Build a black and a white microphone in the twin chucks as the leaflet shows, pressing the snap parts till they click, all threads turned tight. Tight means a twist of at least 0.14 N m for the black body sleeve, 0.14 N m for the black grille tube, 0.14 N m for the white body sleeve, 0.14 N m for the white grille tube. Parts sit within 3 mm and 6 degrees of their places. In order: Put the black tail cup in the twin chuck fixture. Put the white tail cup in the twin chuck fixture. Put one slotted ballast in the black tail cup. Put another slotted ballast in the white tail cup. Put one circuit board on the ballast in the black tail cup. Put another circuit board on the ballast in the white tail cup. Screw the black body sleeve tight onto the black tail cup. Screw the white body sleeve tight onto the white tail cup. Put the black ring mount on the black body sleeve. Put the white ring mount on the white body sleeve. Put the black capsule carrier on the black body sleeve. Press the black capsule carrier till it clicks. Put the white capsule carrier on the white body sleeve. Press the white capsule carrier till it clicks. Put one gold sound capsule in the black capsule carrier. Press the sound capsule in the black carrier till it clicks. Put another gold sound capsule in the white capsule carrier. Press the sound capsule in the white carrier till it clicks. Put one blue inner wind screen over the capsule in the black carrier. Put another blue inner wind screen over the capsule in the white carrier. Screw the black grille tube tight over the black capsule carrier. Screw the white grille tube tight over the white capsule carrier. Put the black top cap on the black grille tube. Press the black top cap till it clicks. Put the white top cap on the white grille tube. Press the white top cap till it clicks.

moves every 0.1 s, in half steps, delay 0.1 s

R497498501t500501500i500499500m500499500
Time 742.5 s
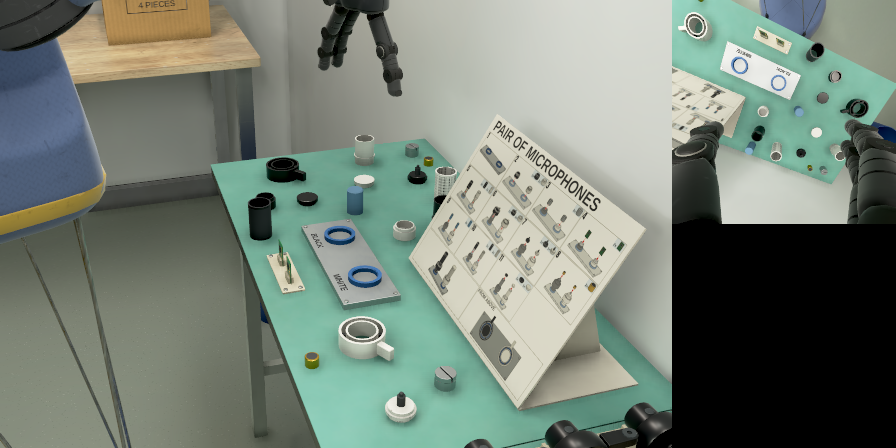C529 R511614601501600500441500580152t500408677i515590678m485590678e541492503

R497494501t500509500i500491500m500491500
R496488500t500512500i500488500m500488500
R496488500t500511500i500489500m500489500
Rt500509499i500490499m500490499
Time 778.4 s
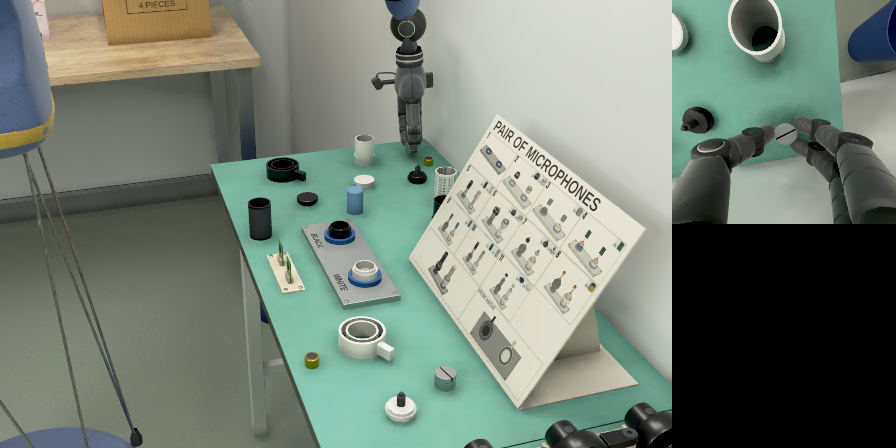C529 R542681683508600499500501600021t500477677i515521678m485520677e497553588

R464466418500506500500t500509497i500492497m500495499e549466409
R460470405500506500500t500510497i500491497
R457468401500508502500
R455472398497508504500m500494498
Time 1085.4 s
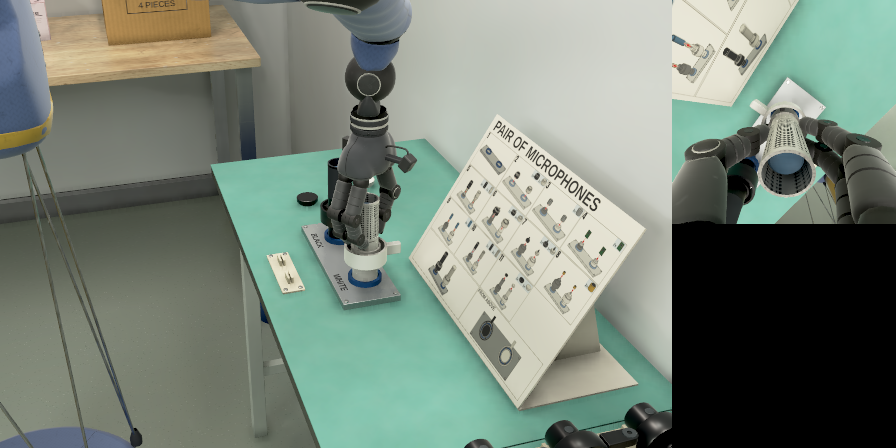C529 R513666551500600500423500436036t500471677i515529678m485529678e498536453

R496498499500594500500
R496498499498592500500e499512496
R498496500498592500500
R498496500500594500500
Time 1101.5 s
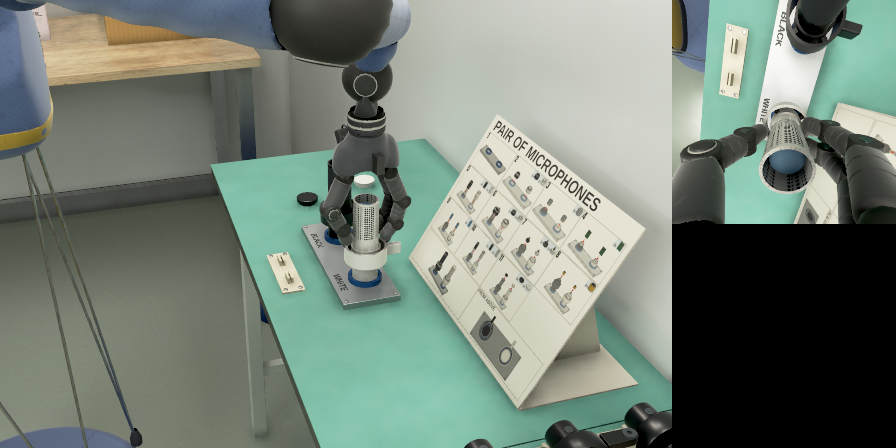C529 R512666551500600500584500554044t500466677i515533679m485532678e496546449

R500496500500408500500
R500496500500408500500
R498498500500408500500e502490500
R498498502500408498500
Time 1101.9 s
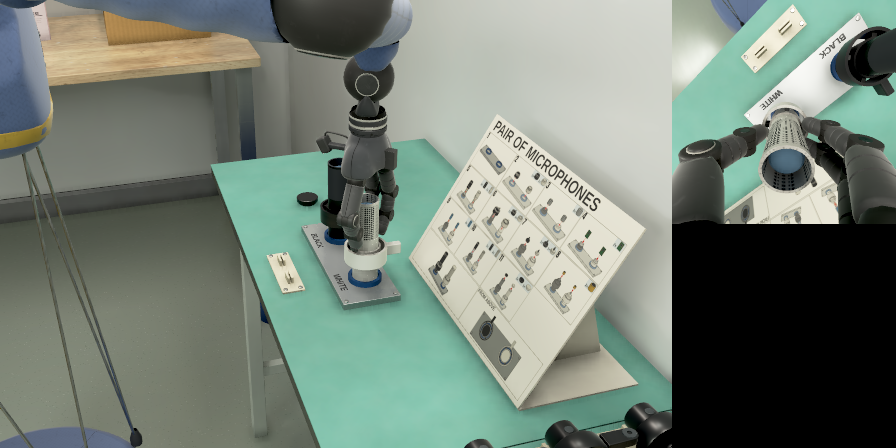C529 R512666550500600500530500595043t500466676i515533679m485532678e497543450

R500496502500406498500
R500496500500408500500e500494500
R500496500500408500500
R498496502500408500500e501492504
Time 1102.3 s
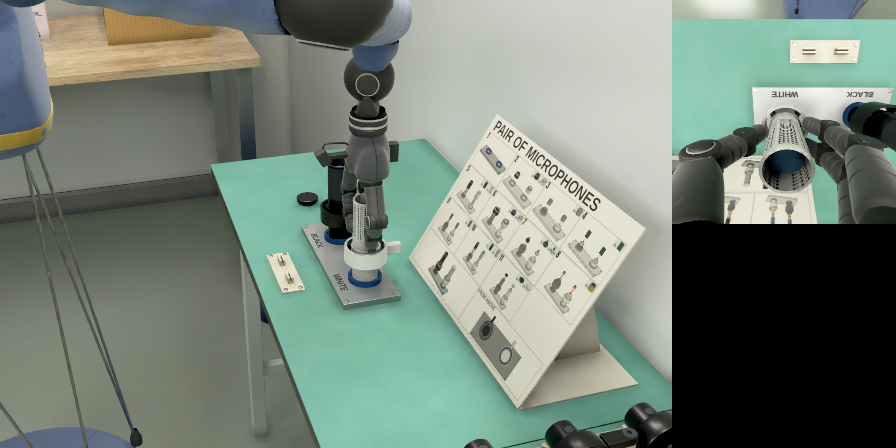C529 R512666550500600500461500592043t500466676i515533679m485532678e497542451

R498498502500406500500
R499498504500406500500e502490500
R499496504500406498500
R497496504500404498500e502486502
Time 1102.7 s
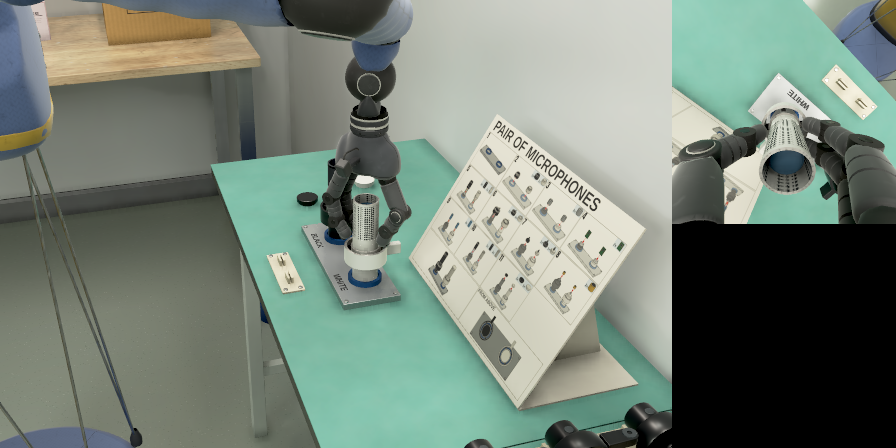C529 R513666551500600500410500544043t500466676i515533679m485532678e498539452

R496498501500404500500
R497496504500404500500
R498498502502404500500e498492498
R498498502502402500500
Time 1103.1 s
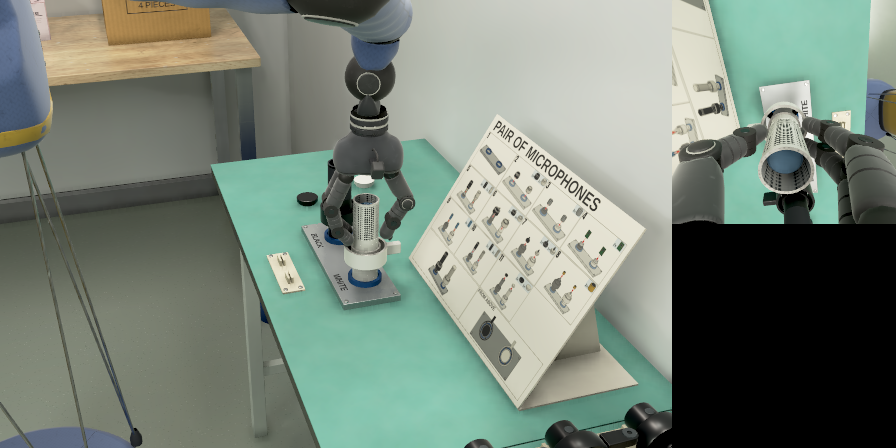C529 R513666551500600500404500473043t500466676i515533679m485532678e498536453

R498496502500402498500
R495496503500404498500e501488504
R495496503500404500500
R496496501500404500500
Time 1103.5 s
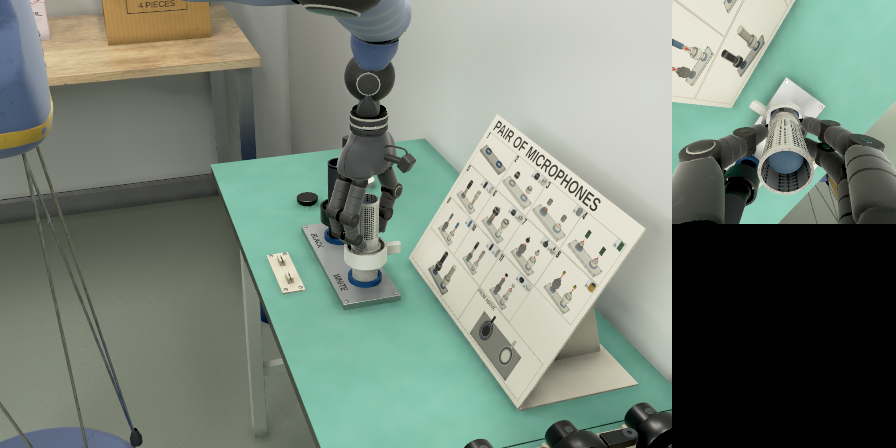C529 R512666551500600500448500415043t500466676i515533679m485532678e499534454

R496498501500404500500e501490504
R496498501500404500500
R496496501502402500500e499490504
R496496501502402500500
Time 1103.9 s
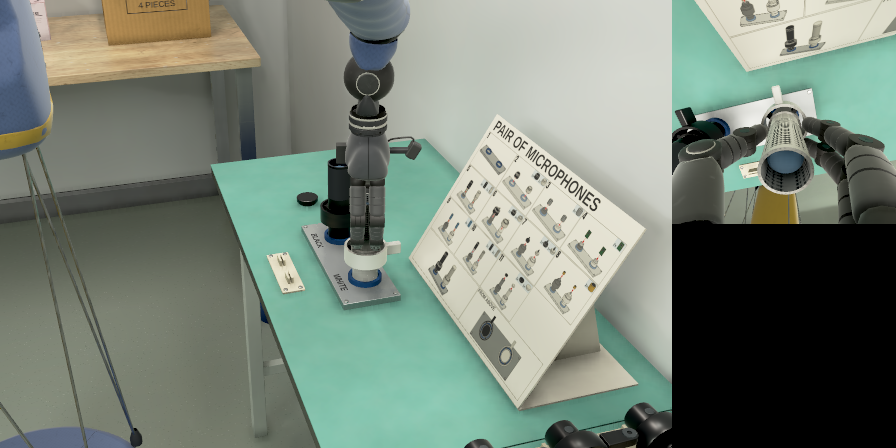C529 R512666551500600500518500402043t500466676i515533679m485532678e499531456

R496496499500404500500e500488500
R496498499500404500500
R498496502500422498500
R498498502500460498500e500494502
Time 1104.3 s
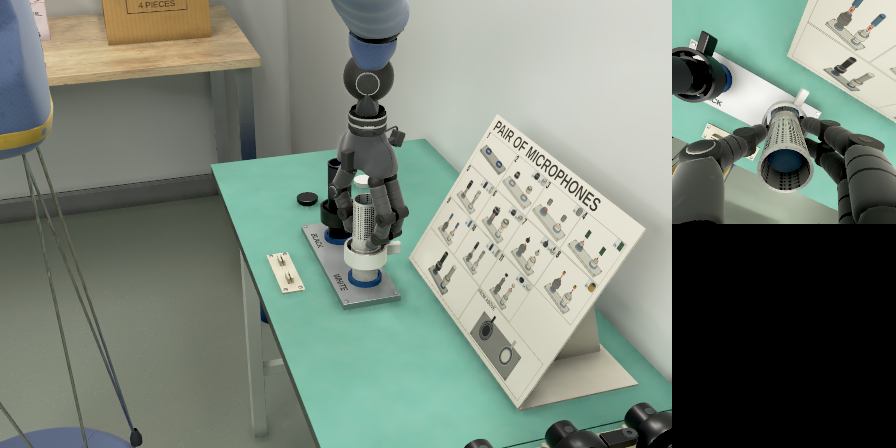C529 R512666551500600500578500438043t500466676i515533679m485532678e500529457

hold
hold
R496496499
hold
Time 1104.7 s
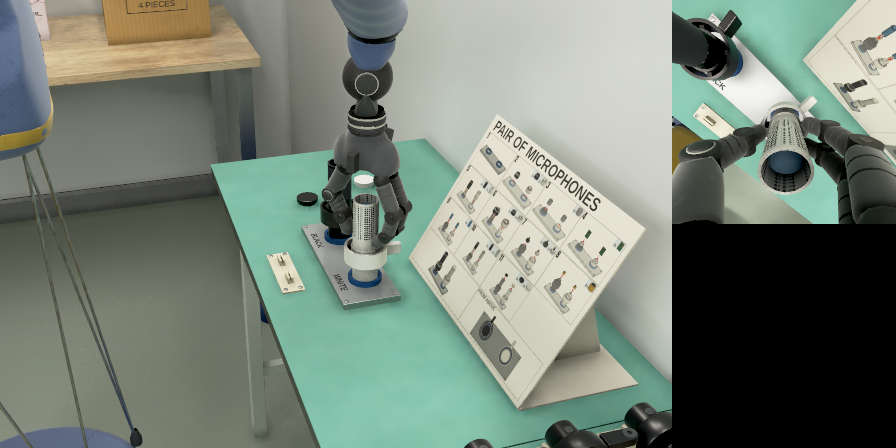C529 R512666551501600500585499447043t500466676i515533679m485532678e500528457

hold
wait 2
Rt500504500i500494499m500496500
R496496501
Rt500504500m500496500
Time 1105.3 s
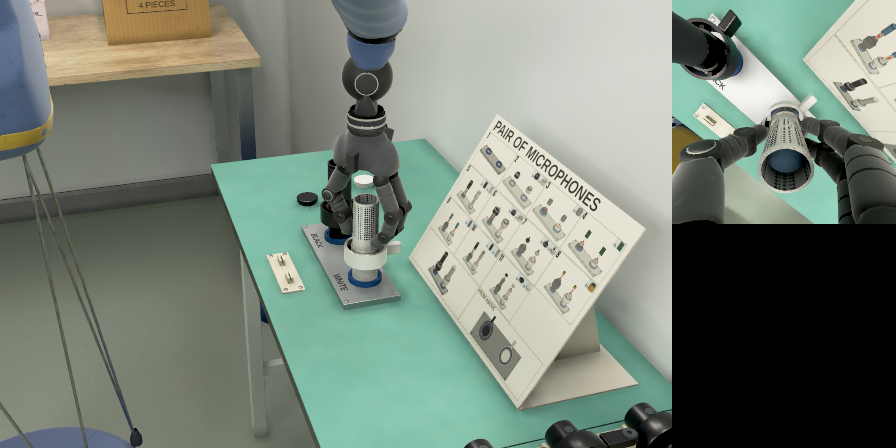C529 R512666551500600500584500446040t500468676i515530678m485530678e500528457

Rt500504500i500500501m500496500
Rt500499500i500501500m500495500
Rt500501500i500498500m500499500
R498498502
Ri500498499
R498498502500512500500
R498498502500536500500
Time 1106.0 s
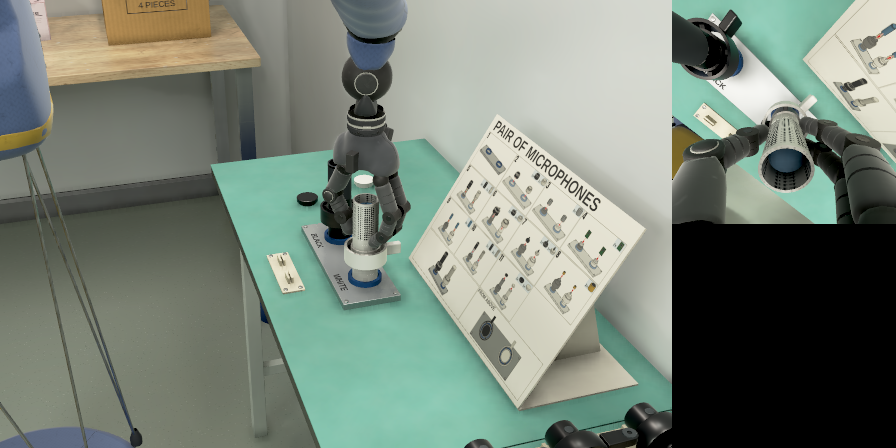C529 R512665551501600500584500445036t500470677i515529678m485528678e500528457

R498498502500562500500i500499500
R498498502500582500500e499514496
R497498504500594500500
R499496504500596500500
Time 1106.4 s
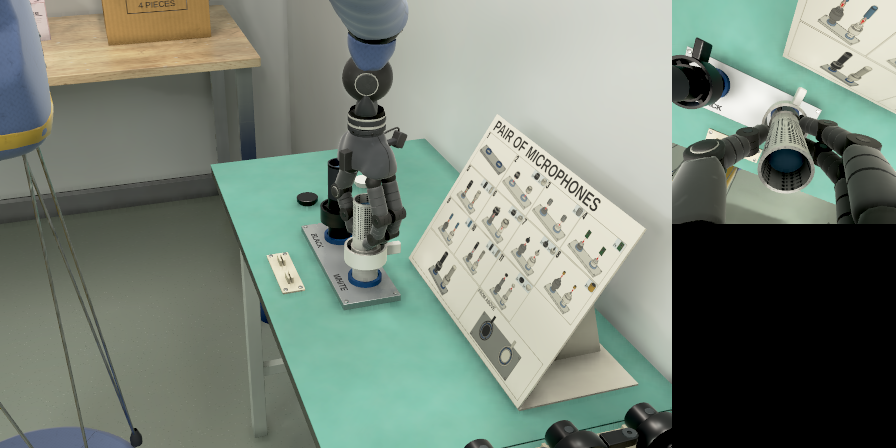C529 R512666551500600500547500412036t500470677i515529678m485528678e499530456

R500498502500596500500e497514491
R500498502500598500500
R500498502498594500500
R498498500498586500500
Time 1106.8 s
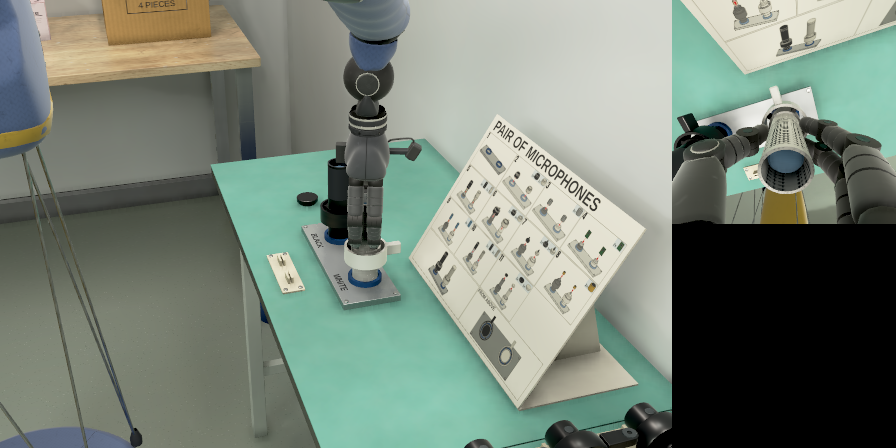C529 R512666551500600500475500403036t500470677i515529678m485529678e499534455

R500496500500576500500e497512495
R498496500500564500500
R498498500500548500500
R498498502500532500500
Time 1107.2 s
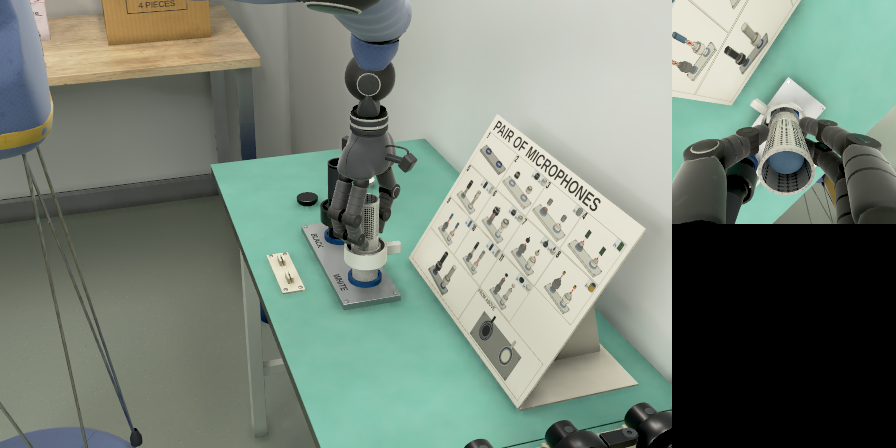C529 R512666551500600500429500430036t500470677i515529678m485529678e499536454

R498498502500518500500
hold
hold
hold
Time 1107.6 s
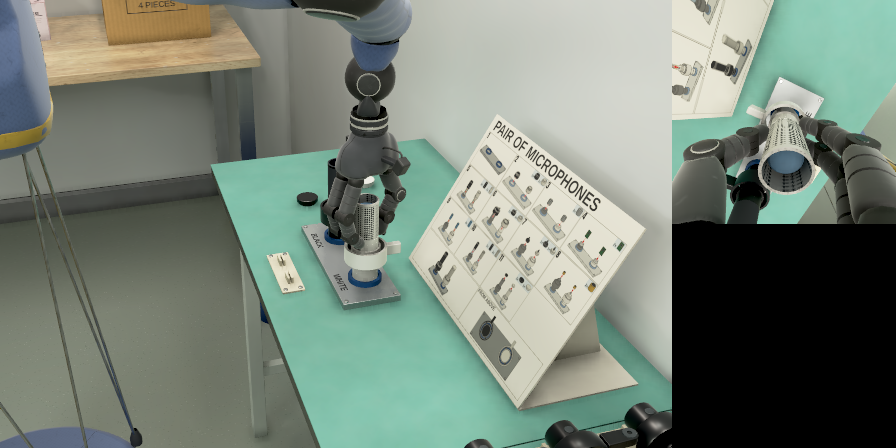C529 R513666551500600500421500438036t500470677i515529678m485529678e499536453

Rm500499500
Rt500499500i500501500m500501500
Rt500498500i500502500m500502500
Rt500496500i500504500m500504500
Rt500497500i500503500m500503500
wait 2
R498496502500496500500
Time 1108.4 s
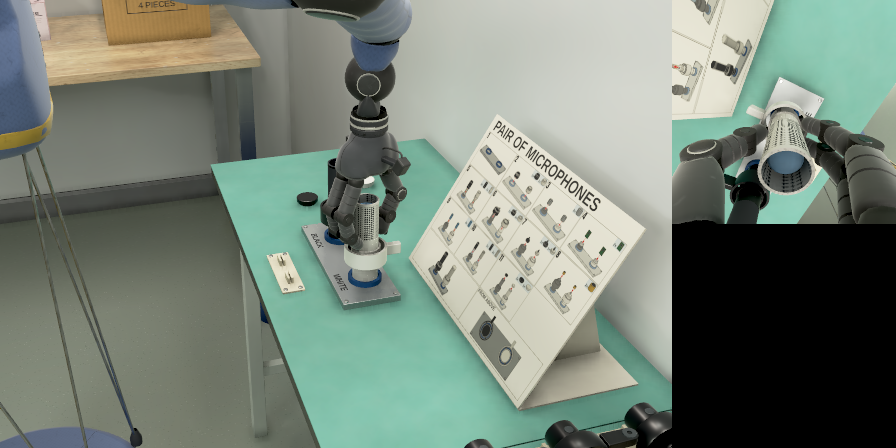C529 R513666551500600500421500438044t500466677i515532678m485532678e499536453

R498496502500464500500e500494500
R496496501500426500500t500501500
R496496501500408498500e501490506
R496496501500406498500
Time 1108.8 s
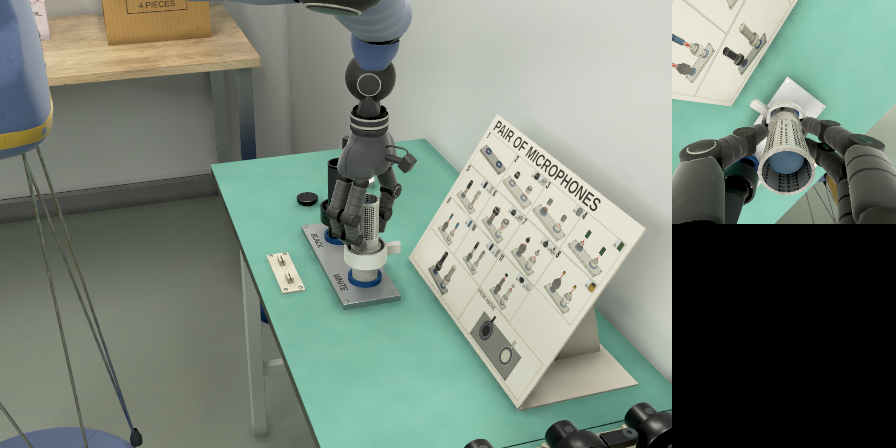C529 R512666551500600500449500414043t500466677i515532678m485532678e499534454

R496494501500404500500e500490500
R496496501500404500500e501486504
R496498501500404500500
R496496501500404500500
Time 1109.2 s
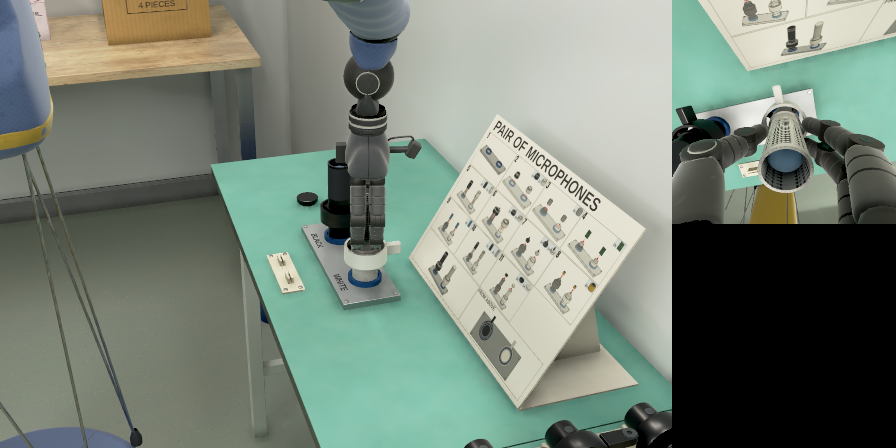C529 R512666551500600500520500402043t500467677i515532678m485532678e499531456

R496496499500406500500e500488502
R496498499502406500500
R496496501502422500500
R496496499500462500500
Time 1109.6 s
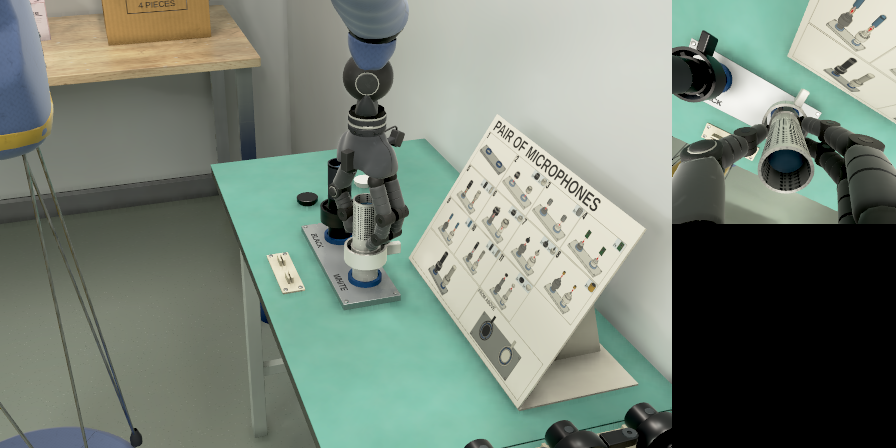C529 R512666551500600500579500438043t500467677i515532678m485532678e499529456

hold
R498498502
hold
hold
Rt500504500i500496500m500496500
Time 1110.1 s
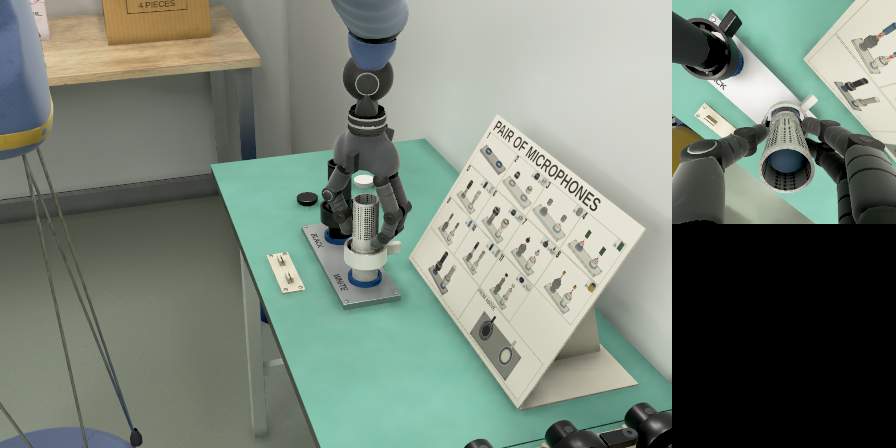C529 R512666551500600500584500446043t500467677i515532678m485532678e499528456

Rt500506500i500495500m500494500
Ri500495500
Rt500502500i500499500m500494500
Rt500502499i500498499m500498499
Rm500499499
hold
Ri500499500
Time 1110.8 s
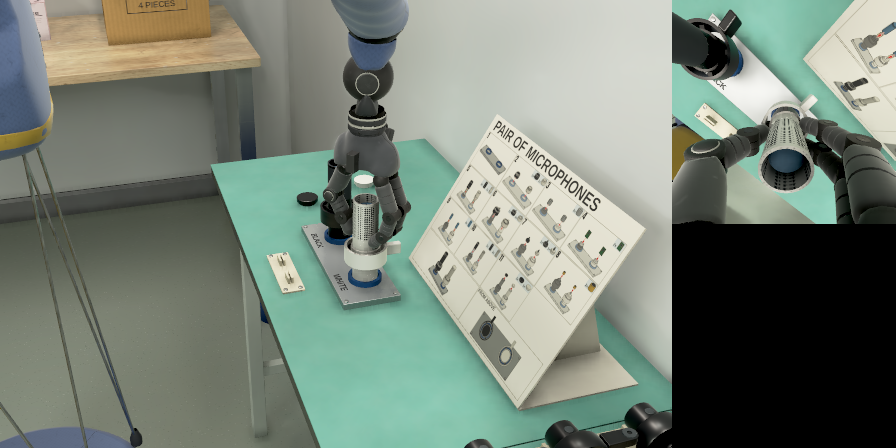C529 R512666551500600500584500446036t500470677i515529678m485528678e499529456

R498496502500502500500
R498496502500526500500e499502496
R498498502500558500500
R500498502498580500500
R500498502498590500500e499512494
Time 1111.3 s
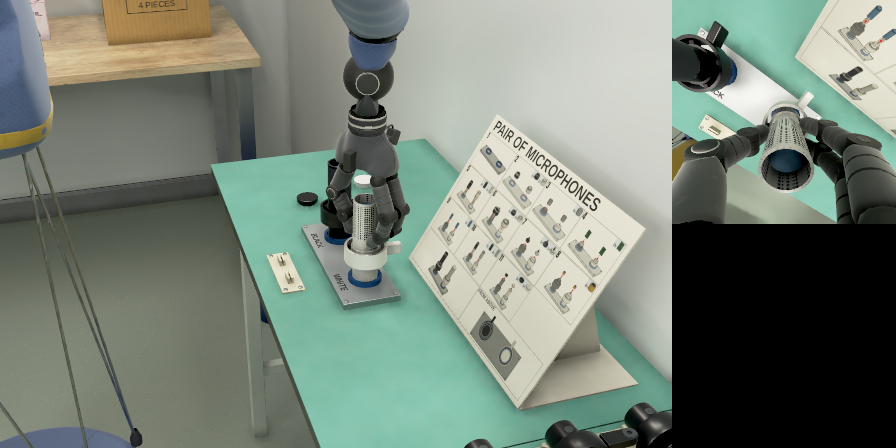C529 R512666551500600500565500424036t500471677i515529678m485529678e499530456

R499498504500596500500
R500498502500596500500
R500498500498594500500e499514496
R500496502498596500500
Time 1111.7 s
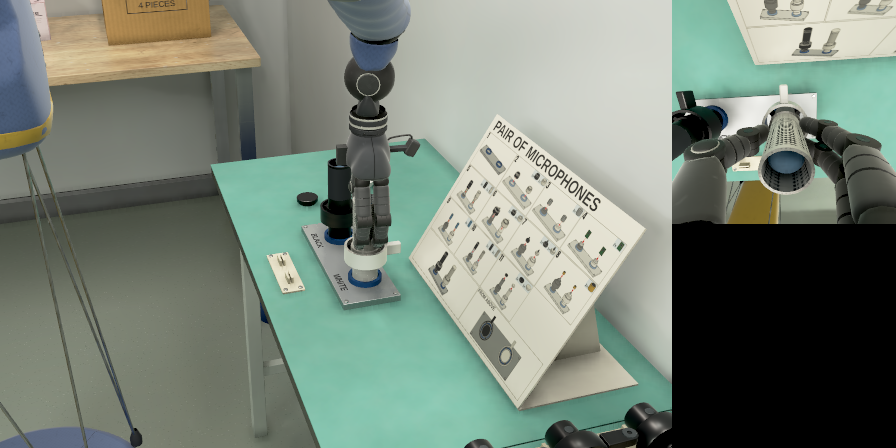C529 R512666551500600500499500400036t500470677i515529678m485529678e499533455

R500498502498594500500
R498498500500578500500e496512489
R498496500500562500500
R498496500500544500500
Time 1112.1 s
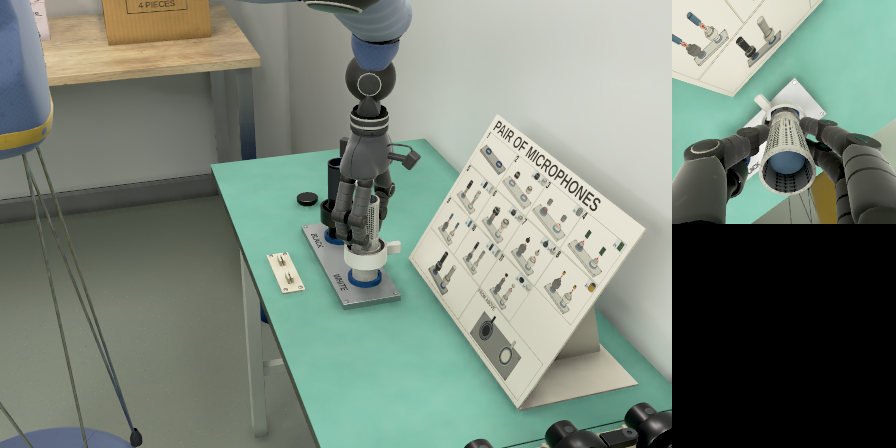C529 R513666551500600500439500420036t500470677i515529678m485529678e499535454

R498498502498526500500
R498498502498512498500
hold
R498498500500500500500
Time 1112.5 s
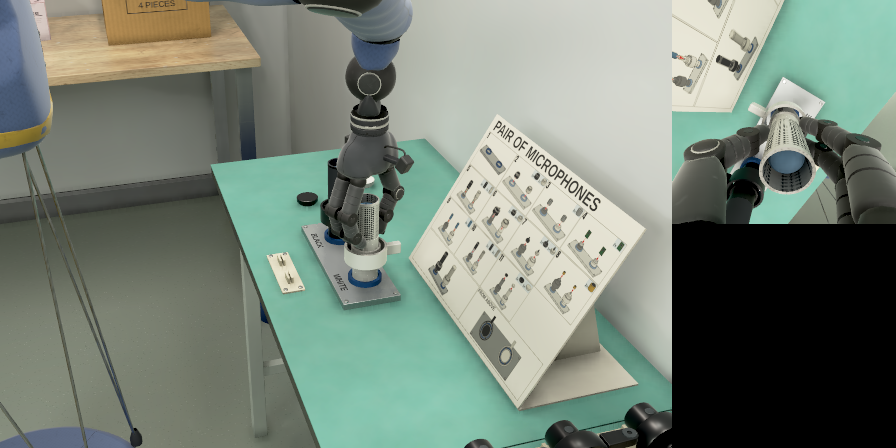C529 R513666551500600500426500432036t500471677i515529678m485529678e499535454

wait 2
Rt500501500
Rm500499500
Rt500499500i500501500m500501500
Rt500498500i500503500m500503500
Rt500497500i500504500m500503500
Ri500503500
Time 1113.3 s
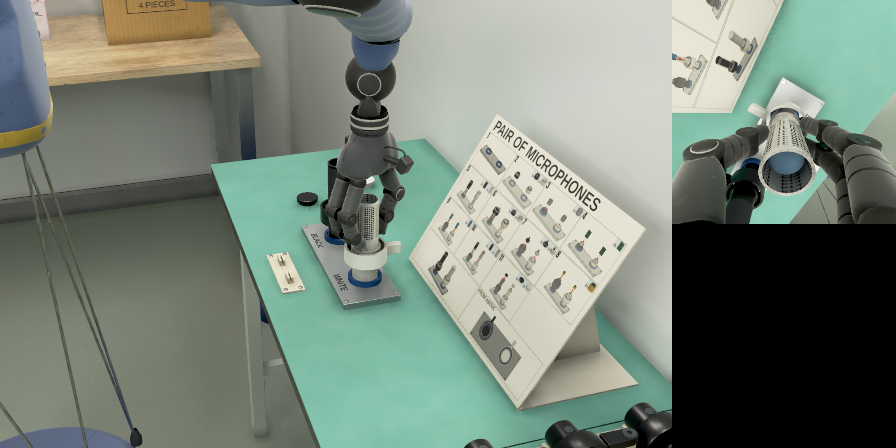C529 R513666551500600500426500432040t500468677i515531678m485531678e499536454

Rt500498500
hold
R495496503500490500500
R495496503500456500500
R496496501500422500500e500490500
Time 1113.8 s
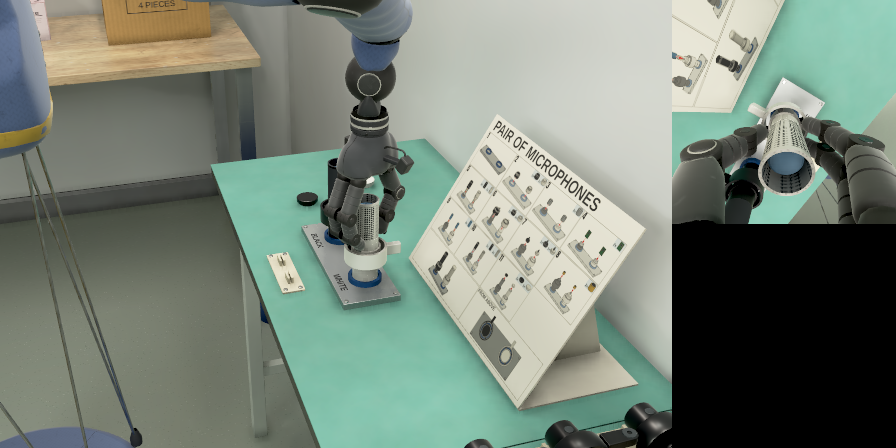C529 R513666551500600500432500427043t500467677i515533678m485532678e499535454

R496496501502406500500
R496496501502404500500e498486498
R496496501500404498500
R496496501500404498500
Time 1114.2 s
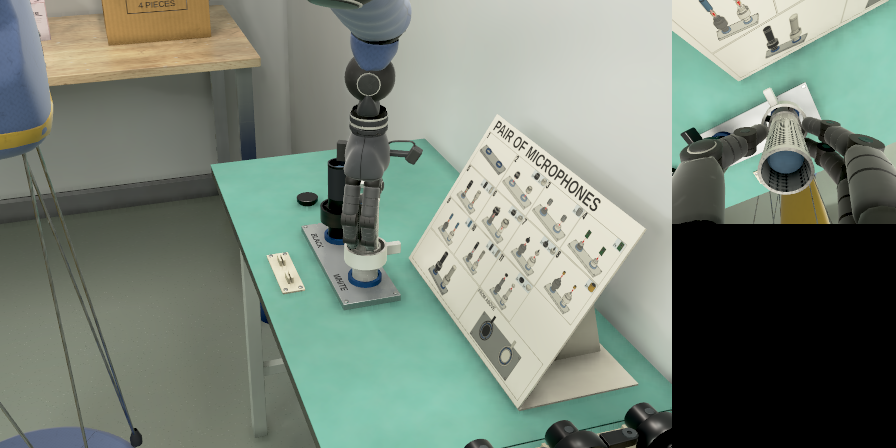C529 R512666551500600500495500400043t500467677i515533678m485532678e499532455

R496496501500404500500e500486500
R496496501500404500500
R496496501500404500500
R496498499500414500500e500492502
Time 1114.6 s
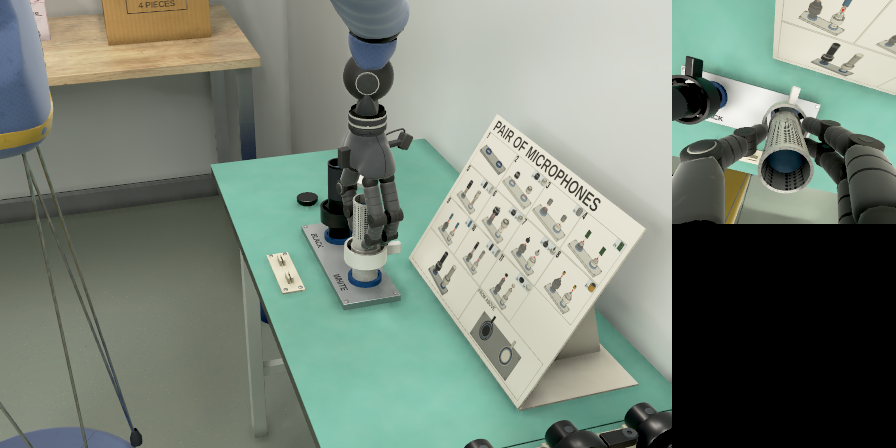C529 R512666551500600500563500422043t500467677i515533678m485532678e500529456

R496498499500448500500
hold
R498496502500498500500
hold
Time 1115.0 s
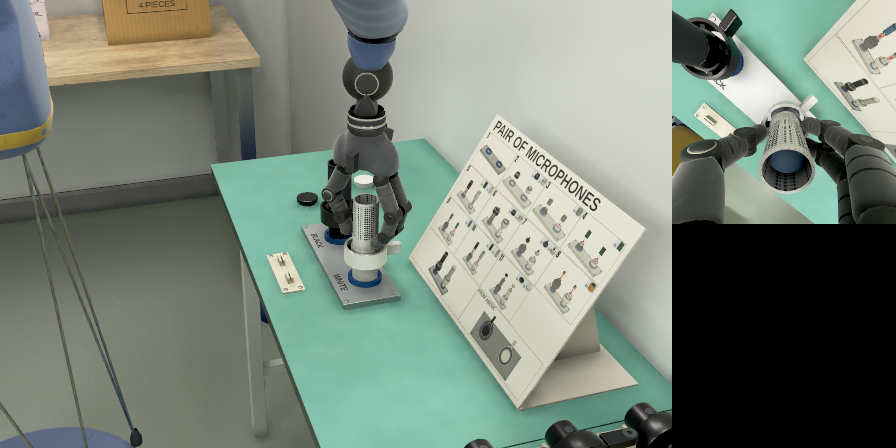C529 R512666551500600500585500447043t500467677i515533678m485532678e500528457

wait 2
Rt500501500i500499500m500499500
Rt500506500i500494500m500495500
hold
Rt500506500i500494500m500495500
Rt500501500i500499500m500499500
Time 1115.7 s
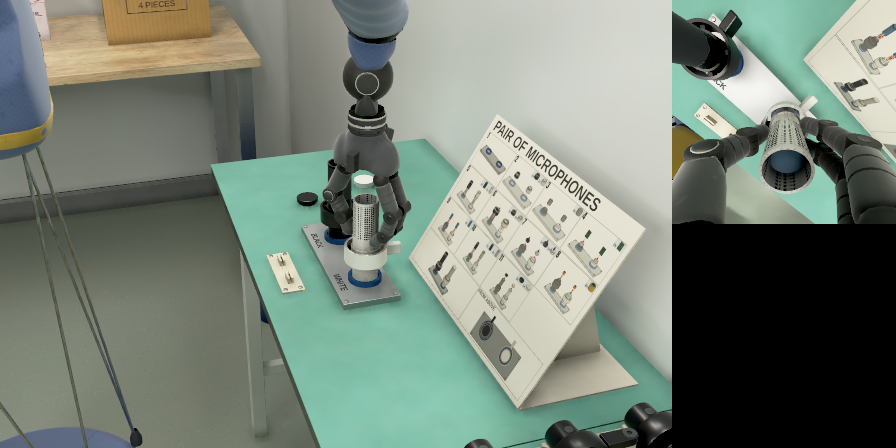C529 R512666551500600500584500446036t500470677i515529678m485529678e500528457

Rt500502499i500499499m500499499
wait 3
R498496502500518500500
R498498502500548500500
R498498502500572500500e497512491
R498498502500588500500
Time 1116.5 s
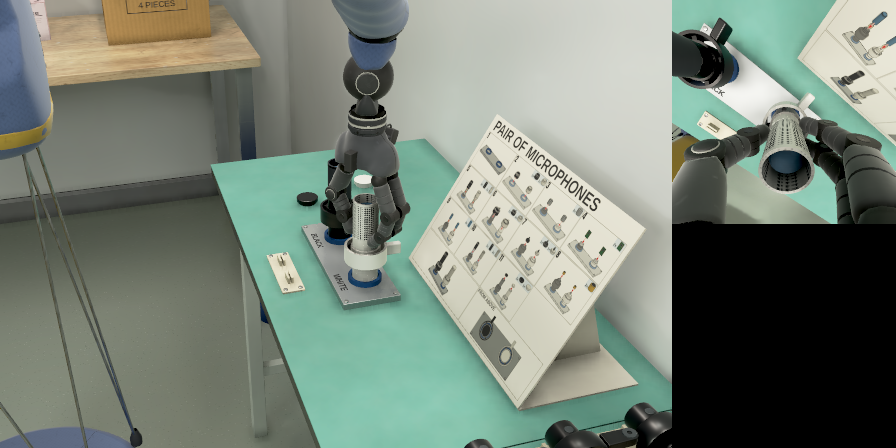C529 R512666551500600500569500428036t500471677i515529678m485529678e499529456

R500496502498594500500
R500498502498596500500e499516494
R500498502500596500500
R500498502500594500500e497514493
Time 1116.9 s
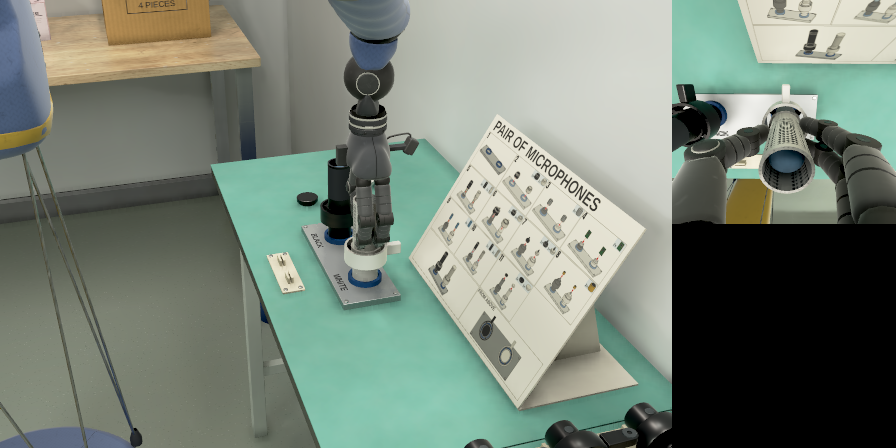C529 R512666551500600500505500400036t500471677i515529678m485529678e499533455

R498498500498590500500
R498498500498578500500
R498498500500562500500
R498498500500544500500e497504493
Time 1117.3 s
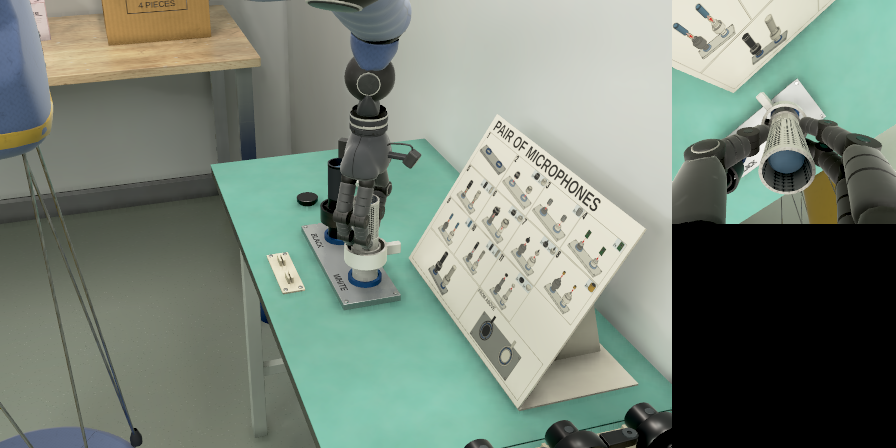C529 R512666551500600500445500416036t500470677i515529678m485529678e499535454

R498496500500528500500
R498496502
hold
hold
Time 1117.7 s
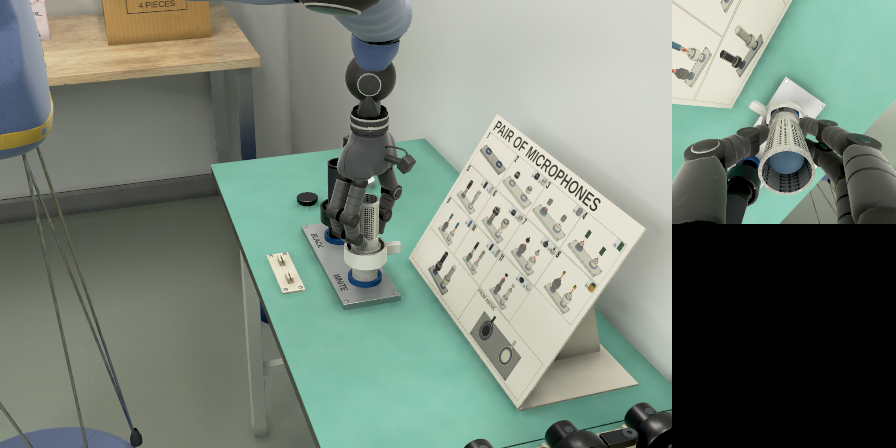C529 R513666551500600500432500427036t500471677i515529678m485529678e499535454

hold
Rt500501500i500499500
Rt500499500i500501500m500501500
Rt500498500i500503500m500503500
Rt500497500
hold
Rt500498500
hold
R498498502500496500500
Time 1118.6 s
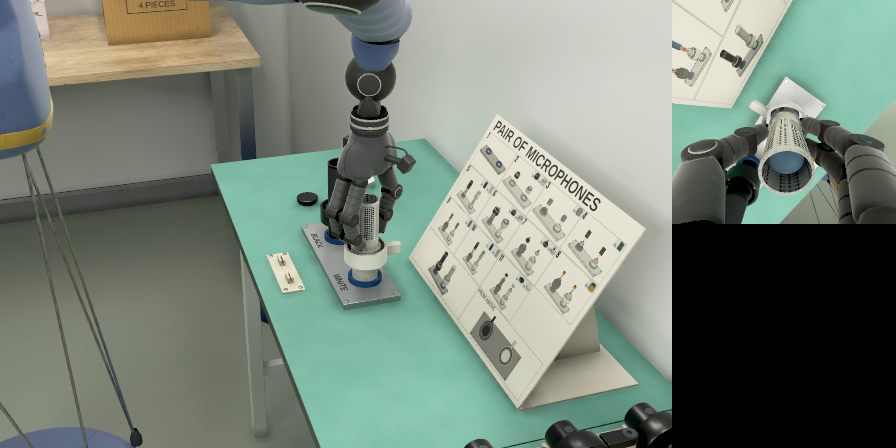C529 R513666551500600500432500427042t500467677i515532678m485532678e499535454

R498496502500462500500
R496496501500426498500
R496496501500410498500e500488500
R496496501500408500500
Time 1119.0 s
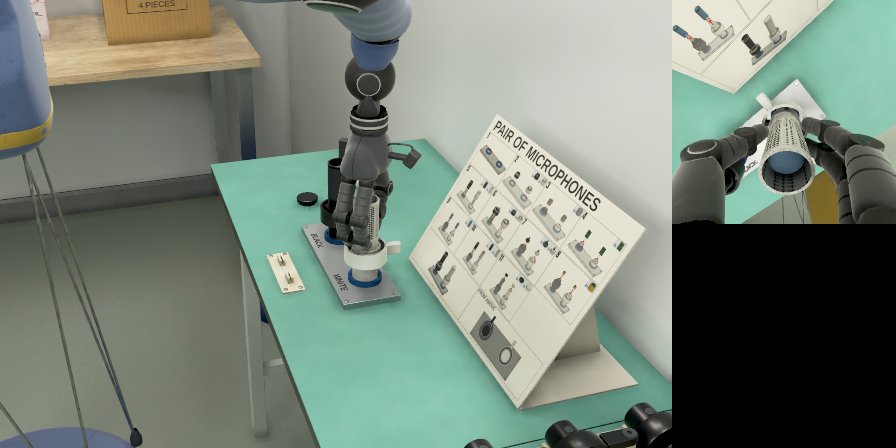C529 R512666551500600500472500404043t500467677i515532678m485532678e499533454

R495494503500408500500
R494498501500408500500e500490500
R496498501500408500500
R498496502500408500500e501488504
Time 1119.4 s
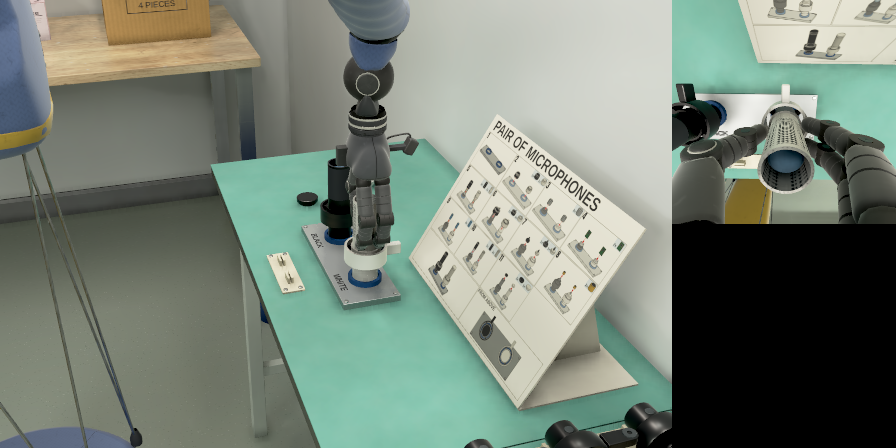C529 R512666551500600500540500408043t500467677i515532678m485532678e499531456

R496496499502408500500
R496496499502414500500e498490500
R496496499500446498500
hold
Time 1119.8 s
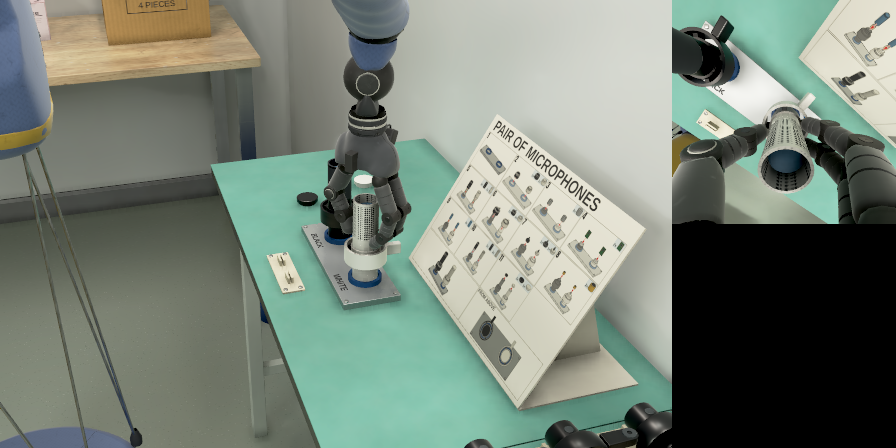C529 R512665551500600500584500445043t500467677i515532678m485532678e500528457

R498498502500498500500
R498498502
hold
Rt500505500i500496500m500496500
Rt500506500i500495500
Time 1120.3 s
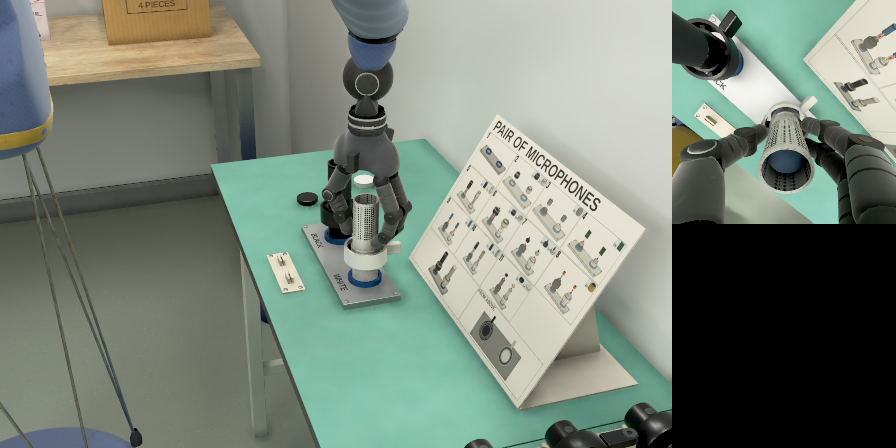C529 R512666551500600500584500446041t500467677i515531678m485531678e500528457

Rm500496500
Rt500501500i500499500m500496500
Rt500503499i500499500m500499500
hold
Rt500503499
hold
R498498502500504500500
